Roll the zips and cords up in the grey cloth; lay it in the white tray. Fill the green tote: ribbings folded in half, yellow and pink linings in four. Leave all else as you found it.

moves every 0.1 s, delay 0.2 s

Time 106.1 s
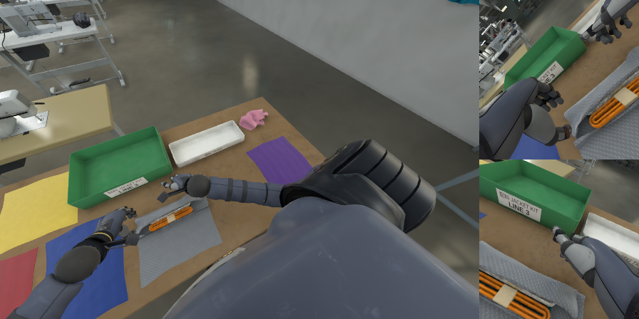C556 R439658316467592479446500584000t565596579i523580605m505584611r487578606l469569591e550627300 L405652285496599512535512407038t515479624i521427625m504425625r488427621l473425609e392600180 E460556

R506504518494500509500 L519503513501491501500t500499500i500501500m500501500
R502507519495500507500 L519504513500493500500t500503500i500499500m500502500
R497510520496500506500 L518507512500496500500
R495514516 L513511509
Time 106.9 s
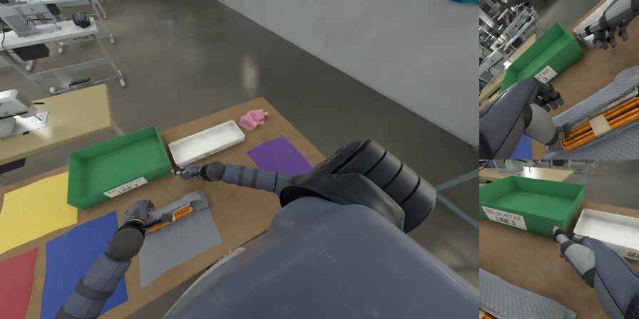C556 R440665329452582469446500584000t565596579i523580605m505584611r487578606l469569591e555623306 L418657294493599512549514414036t515479624i521428625m504428625r488427621l473425609e403614191 E460556

R500501501
R500500500 L500500500
R500500500
L500499500
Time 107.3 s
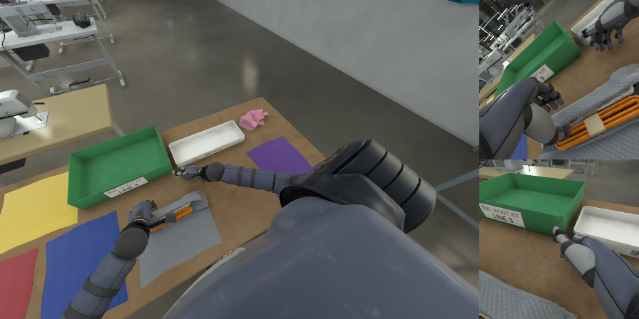C556 R439667329452582469446500584000t565596579i523580605m505584611r487578606l469569591e555623306 L419659294493599512549514414036t515479624i521428625m504428625r488427621l473425609e404614191 E460556

R500496500500500498500 L498494498
R500492500501500496500 L496489496
R499487499501501493500 L491485492
R499485497501501491500 L485483488e485485489
R498484495501500489500 L478486482499501500500
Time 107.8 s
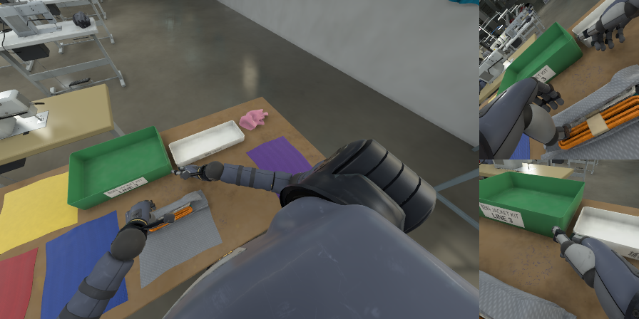C556 R439665330455584470446502584000t565596579i523580605m505584611r487578606l469569591e553623307 L418656293493599512549514414036t515479624i521428625m504428625r488427621l473425609e402612189 E460556

R499485494501500487500 L473491477499503499500
R500486493500500487500 L471495475499505499500
R500487491500500487500 L470497475498506499500
R501490490499500487500 L471498477498506499500
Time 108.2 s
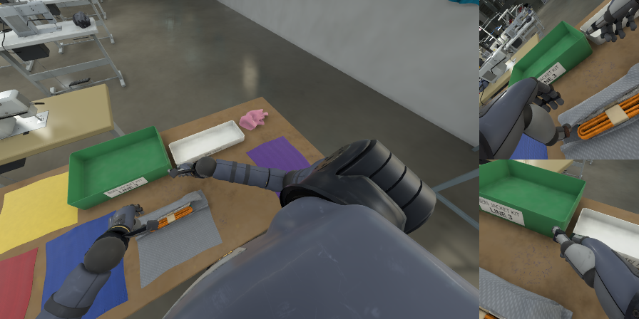C556 R440658327471591471448511585000t565596579i523580605m505584611r487578606l469569591e546623310 L406651283494599511545513412036t515479624i521428625m504428625r488427621l473425609e394602179 E460556

R502492489499500488500 L472498479499506499500
R503495490498500490500 L476499481499506499500
R502496491498499492500 L480499484499505500500
R502498493499499493500 L485500489499504500500
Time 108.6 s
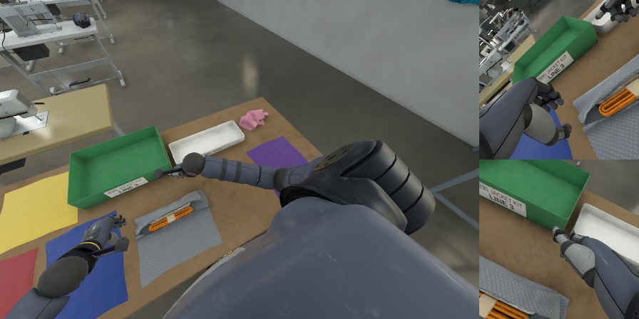C556 R441654323486594470451520585000t565596579i523580605m505584611r487578606l469569591e539622312 L396650275496599510538510408036t515479624i521428625m504428625r488427621l473425609e389588169 E460556

R502499495499500495500 L490500492
R501499497 L495500496499501500500
hold
L500500500
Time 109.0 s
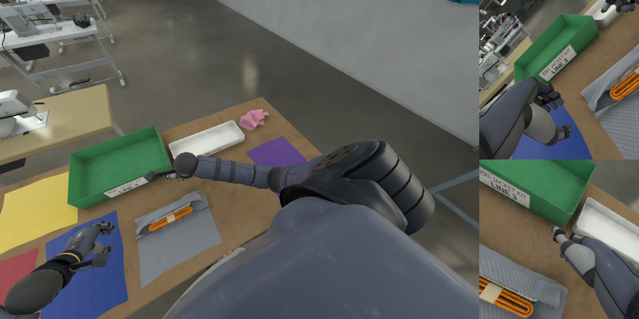C556 R442654320494594468453526584000t565596579i523580605m505584611r487578606l469569591e535622312 L390650271497600509534509406036t515479624i521428625m504428625r488427621l473425609e387583166 E460556

hold
hold
Rt507491506i499503506m500496499r500499499
Rt512463524i497510516m500482493r501489496l500496499
Rt495432540i494519518m500468481r501475486l502487496
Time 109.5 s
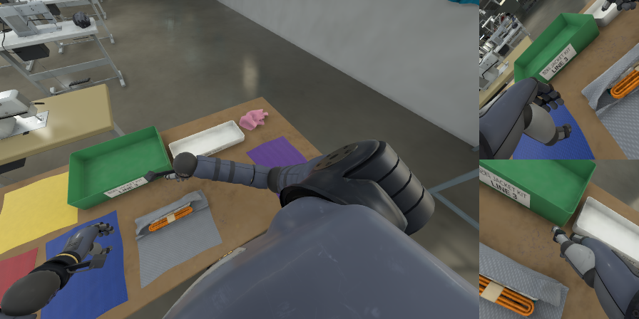C556 R442654320494594468453526584000t566594580i523581606m505583611r487578606l469569591e535622312 L390650271497600508533509406036t515479624i521428625m504428625r488427621l473425609e387583166 E460556

Rt458411539i494521512m501466470r503466469l507474484
Rt446425523i495513504m501477472r503473466l509475473
Rt456458507i498504500m500491485l509483477
Rt480479497i499500500m501498493l506496486
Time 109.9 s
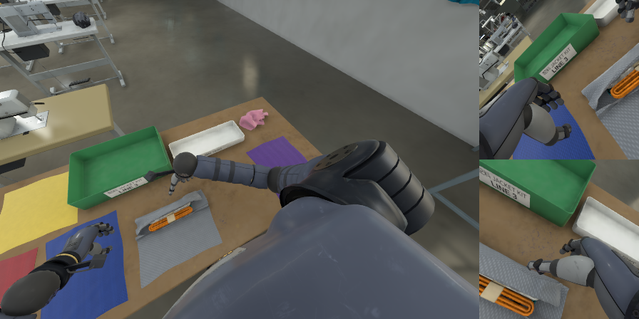C556 R442654320494594468453526584052t541509626i517605624m505547583r489544578l473544576e535622312 L390650271497600508533509406036t515479624i521428625m504428625r488427621l473425609e387583166 E460556

Rt489492498m500499496r500499496l502500494
Rt493495498l501500496
Rl500500498
Rt498508501i499496501l500499499
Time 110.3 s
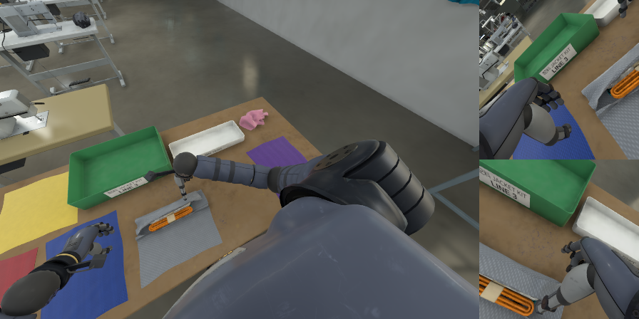C556 R442654320494594468453526584071t517489623i516606624m506544575r490540567l479540561e535622312 L390650271497600508533509406036t515479624i521428625m504428625r488427621l473425609e387583166 E460556

R499501500499500499500t499516501i499489501
R499502500t500516501i499489501
R499502500498500498500t500512500i500487500
R499502500497499497500t500511500i500487500
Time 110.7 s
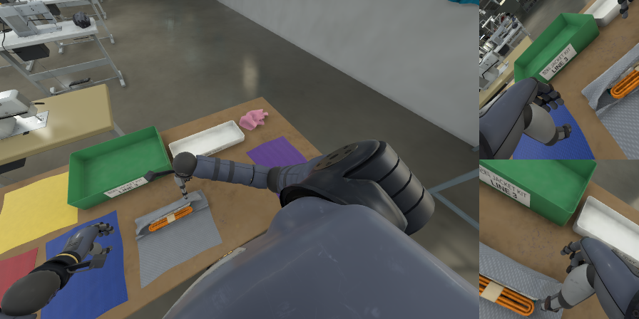C556 R442654320495594467453527584052t515502624i515595625m506544574r490540566l478539560e535622312 L390650271497600508533509406036t515479624i521428625m504428625r488427621l473425609e387583166 E460556

R499502501497499497500i500487500
R500503500497500497500t500507500i500497500l501500499
R500503500497500497500t501511499i501493500m500500498r500500498l501501498
R499504500498499498500t500501500i500497500m501500500r500500499l501500500
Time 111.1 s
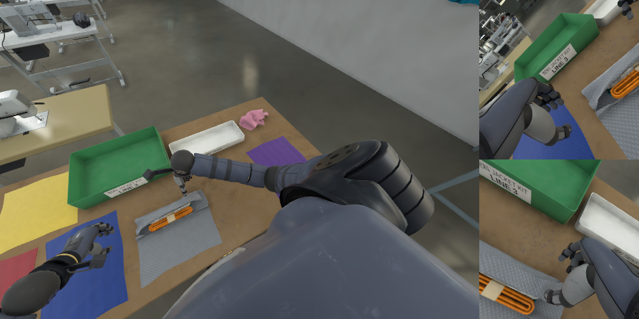C556 R442655320499593463454533582035t515513624i515582625m506544574r490540566l478539560e532621313 L390650271497600508533509406036t515479624i521428625m504428625r488427621l473425609e387583166 E460556

R499506500498499498500t501505500i501490500m500500499r500500498l500500499
R500509500498500498500t500495500i500501500m500500501r500500501l500500501
R502510498
R503510496
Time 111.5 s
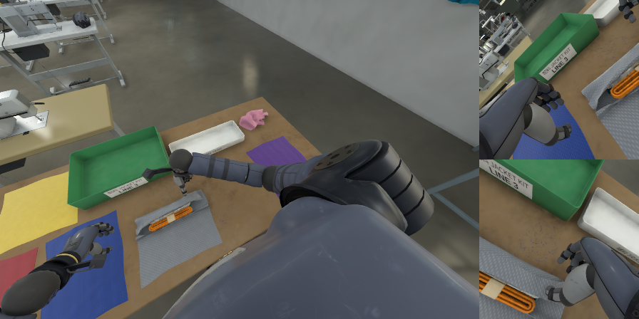C556 R441658320503592460454537581027t516517624i516576625m506544573r490540565l479539559e531621313 L390650271497600508533509406036t515479624i521428625m504428625r488427621l473425609e387583166 E460556

R504509494
R504508494
R503507495
R502505497
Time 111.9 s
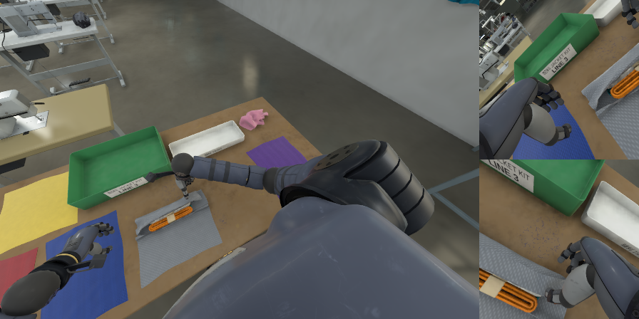C556 R443662318503591459454537581034t515513624i515580625m506544574r490540566l479539560e533622311 L390650271497600508533509406036t515479624i521428625m504428625r488427621l473425609e387583166 E460556

R501503499
hold
hold
hold
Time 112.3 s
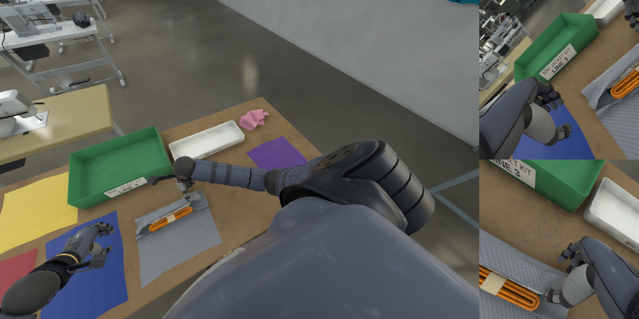C556 R443663317503591460454537581034t515513624i515580625m506544574r490540566l479539560e533622310 L390650271497600508533509406036t515479624i521428625m504428625r488427621l473425609e387583166 E460556

R501500498
R501500496
R502500495
R503500494
R503501493
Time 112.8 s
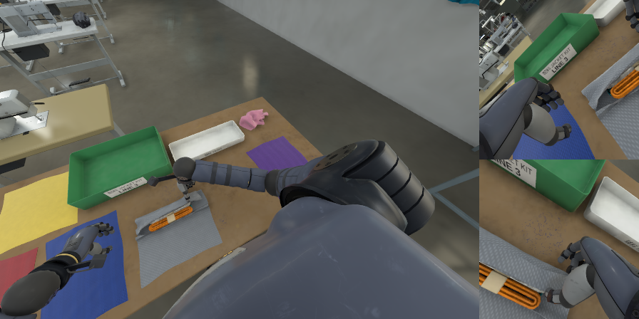C556 R444663316503591460454537581034t515513624i515580625m506544574r490540566l479539560e534623309 L390650271497600508533509406036t515479624i521428625m504428625r488427621l473425609e387583166 E460556

R503501493e503500501
R503500493
R504499494
R504499494
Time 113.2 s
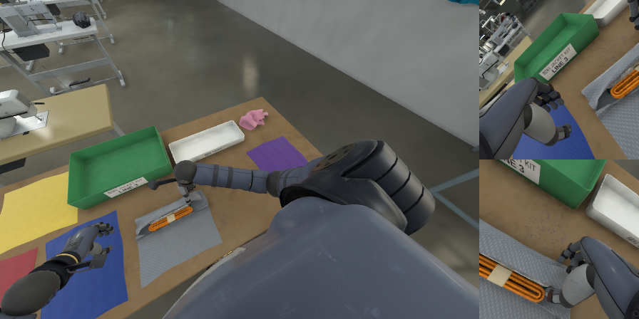C556 R445663313503591460454537581034t515513624i515580625m506544574r490540566l479539560e535623309 L390650271497600508533509406036t515479624i521428625m504428625r488427621l473425609e387583166 E460556

R504499494
R504499493
R503498493
R503497494
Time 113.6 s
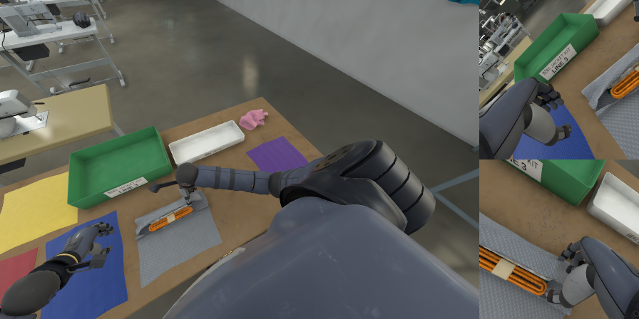C556 R447663310503591460454537581034t515513624i515580625m506544574r490540566l479539560e537624308 L390650271497600508533509406036t515479624i521428625m504428625r488427621l473425609e387583166 E460556

R503497494
R502498495
R501498496
R501499498
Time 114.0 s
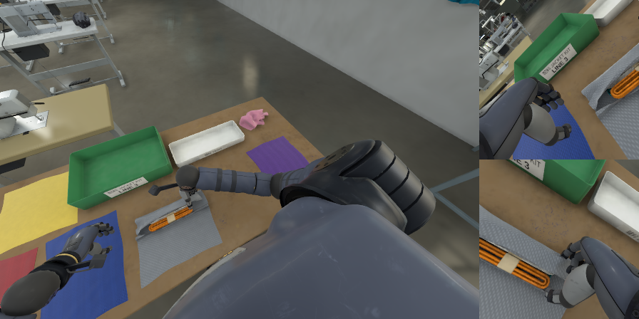C556 R448662308503591460454537581034t515513624i515580625m506544574r490540566l479539560e538624307 L390650271497600508533509406036t515479624i521428625m504428625r488427621l473425609e387583166 E460556

hold
hold
hold
R501499498
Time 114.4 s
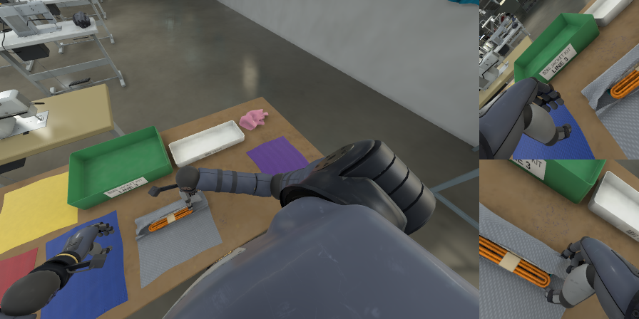C556 R448662307503591460454537581034t515513624i515580625m506544574r490540566l479539560e538624307 L390650271497600508533509406036t515479624i521428625m504428625r488427621l473425609e387583166 E460556

R501497496
R501496494
R501496492
R500496491
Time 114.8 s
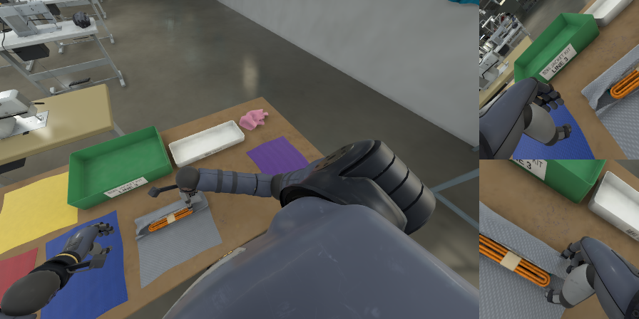C556 R448661306503591460454537581034t515513624i515580625m506544574r490540566l479539560e538624307 L390650271497600508533509406036t515479624i521428625m504428625r488427621l473425609e387583166 E460556

R499497490
R498497490
R498498491
R497499491
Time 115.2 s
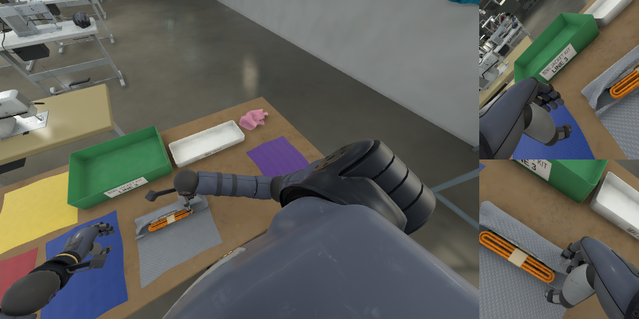C556 R448659302503591460454537581034t515513624i515580625m506544574r490540566l479539560e537625305 L390650271497600508533509406036t515479624i521428625m504428625r488427621l473425609e387583166 E460556

R496499491
R496499492
R496500493
R497500494
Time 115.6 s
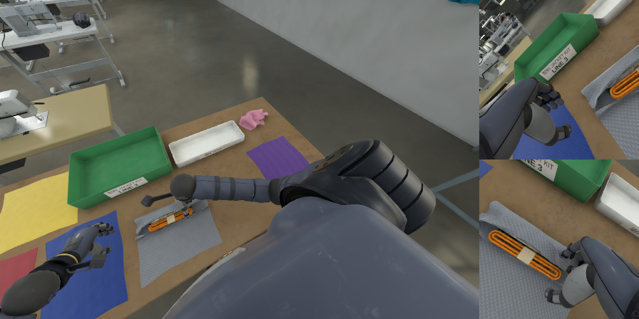C556 R446659298503591460454537581034t515513624i515580625m506544574r490540566l479539560e535626303 L390650271497600508533509406036t515479624i521428625m504428625r488427621l473425609e387583166 E460556

R498500496
R499500498
hold
hold
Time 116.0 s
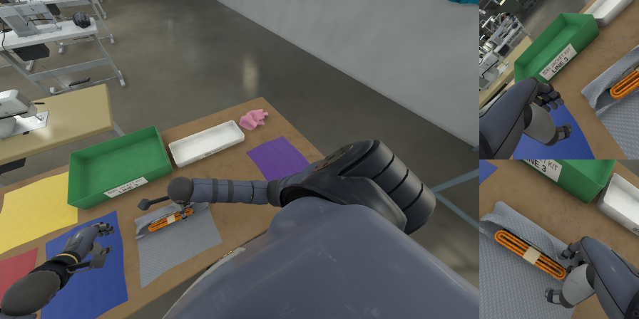C556 R445659296503591460454537581034t515513624i515580625m506544574r490540566l479539560e534626302 L390650271497600508533509406036t515479624i521428625m504428625r488427621l473425609e387583166 E460556

R501501498
R502501496
R503502494
R503502492
R499502491
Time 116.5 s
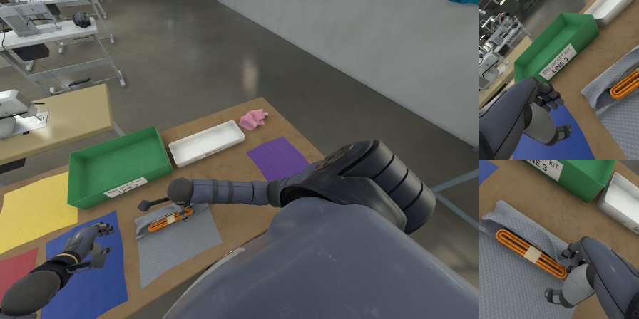C556 R446659295503591460454537581034t515513624i515580625m506544574r490540566l479539560e534626301 L390650271497600508533509406036t515479624i521428625m504428625r488427621l473425609e387583166 E460556

R494501492
R490500494
R488499494
R488499495
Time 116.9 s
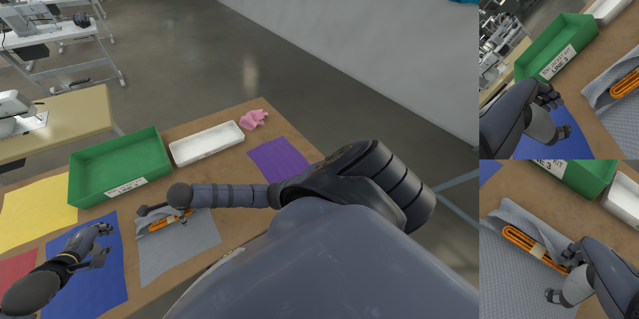C556 R444660292503591460455537581034t515513624i515580625m506544574r490540566l479539560e532627299 L390650271497600508533509406036t515479624i521428625m504428625r488427621l473425609e387583166 E460556

R488499495
R488499496
R488499496
R488499495
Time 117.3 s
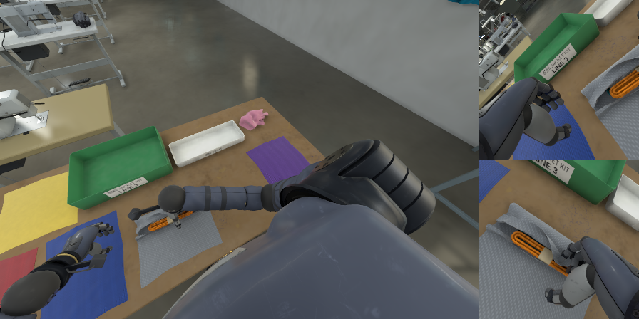C556 R439659290503591460454537581034t515513624i515580625m506544574r490540566l479539560e527627298 L390650271497600508533509406036t515479624i521428625m504428625r488427621l473425609e387583166 E460556

R488500495
R488500494e488497500
R490500494
R493501493
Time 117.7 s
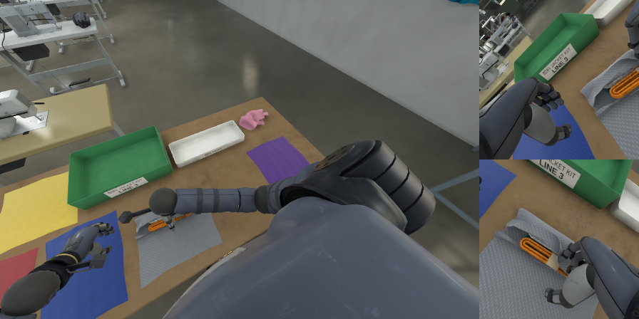C556 R434659288503591460455537581034t515513624i515580625m506544574r490540566l479539560e522626297 L390650271497600508533509406036t515479624i521428625m504428625r488427621l473425609e387583166 E460556

R496502493
R498501493
R499501495
hold
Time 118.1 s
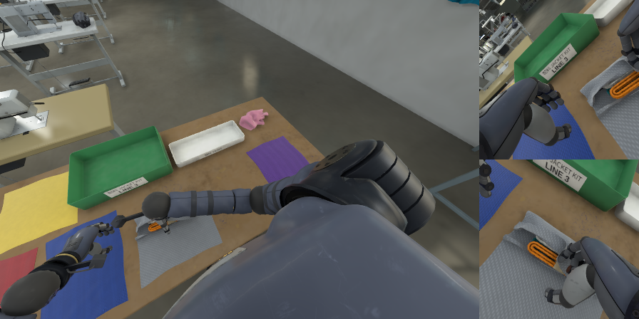C556 R431660285503591460454537581034t515513624i515580625m506544574r490540566l479539560e520626296 L390650271497600508533509406036t515479624i521428625m504428625r488427621l473425609e387583166 E460556

hold
hold
R498500499 L498499498
R496499499500499500500i499500500 L496499495
R493499499501498500500 L493499491
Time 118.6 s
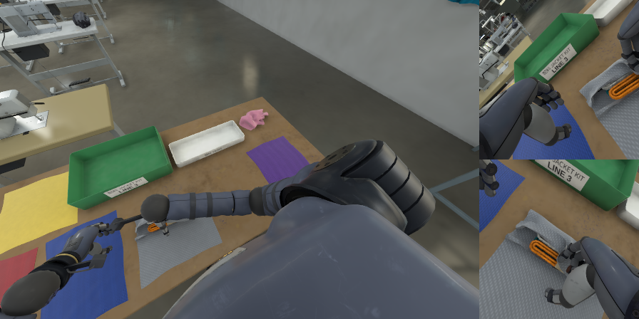C556 R431660284503591460454537581034t515513624i515580625m506544574r490540566l479539560e519626295 L390650270497600508533509406036t515479624i521428625m504428625r488427621l473425609e387583166 E460556

R491499498501497500500 L491500489
R491499497500497501500 L490500489
R491499497500497501500i501499500 L491500489499500499500
R492499496501497501500e492496503 L491499489
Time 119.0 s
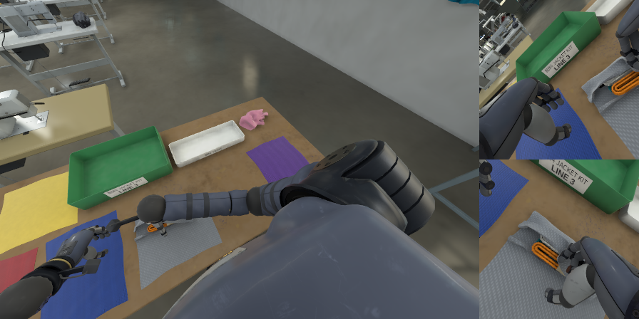C556 R427660283504592460451536579034t515513624i514581625m506544574r490540566l479539560e516625295 L386650266497600508533509406036t515479624i521428625m504428625r488427621l473425609e387579163 E460556

R492500495501497500500e491495506 L491499489
R492500496501498500500e492495507 L490500488
R492500495501498501500e492495506 L491500489
R492500495501497501500e493495506 L491499489499500500500
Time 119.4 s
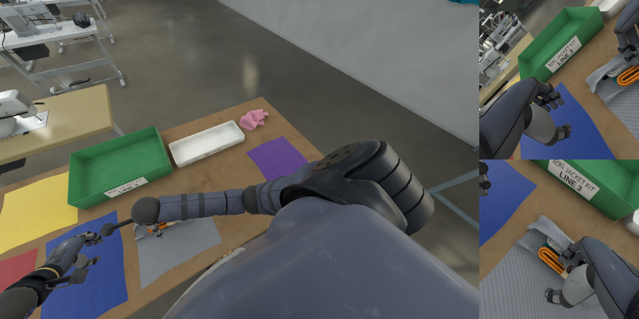C556 R424660281505592462448535578034t515513624i515580625m506544574r490540566l479539560e512623297 L382649262498600508533508406036t515479624i521428625m504428625r488427621l473425609e386573160 E460556

R492500494500497501500e492495506 L490499489
R492500495501497501500e492494506 L490499489
R493501495501497501500e492494506 L490499489
R493501494501497501500e492494505 L491499489
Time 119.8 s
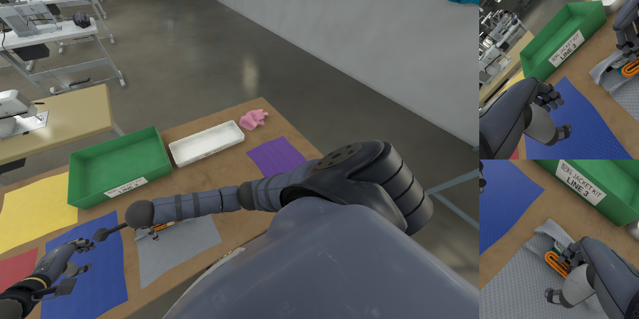C556 R421660279505593463445534576034t515513624i515580625m506544574r490540566l479539560e509621299 L378649257498600507533507406036t515479624i521428625m504428625r488427621l473425609e386568158 E460556

R493501494501497501500e492495504 L491500489
R493501494501497501500e492494504 L491500489499500500500
R494502494501497501500e493494505 L490499489
R494502495501497501500e493494504 L490499489
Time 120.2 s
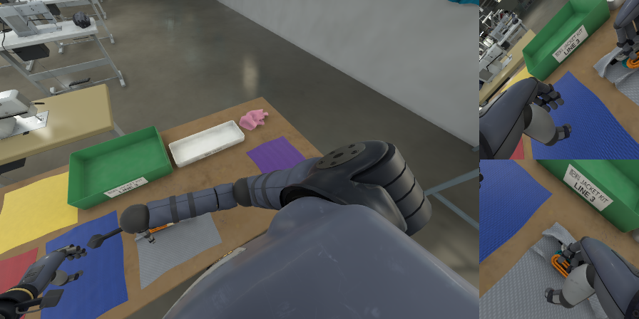C556 R418660277506593465441532574034t515513624i515580625m506544574r490540566l479539560e506618301 L374649252498600507533507406036t515479624i521428625m504428625r488427621l473425609e387564156 E460556

R494502494501497501500e493495504 L491500489
R494502494501497501500e493495503 L491500489
R495502494501498501500e493495503 L491499489499500499500
R496502493501498501500e494495503 L491499490
